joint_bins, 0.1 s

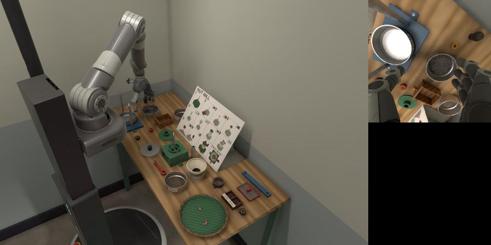R joints -21 55 24 96 -44 43 32, 507 357 903, -1 0 -100, 94 34 -1, 124, tips 0 -75 176, 30 73 178, 0 73 178, -30 72 178. Torso joints 898. Camera -253 -948 1863, 52 61 -60, 76 -65 -1

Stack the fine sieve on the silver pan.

129 133 127 120 128 130 122 209 128 128 128 128 128 128 128 128 128 128 128 128 128
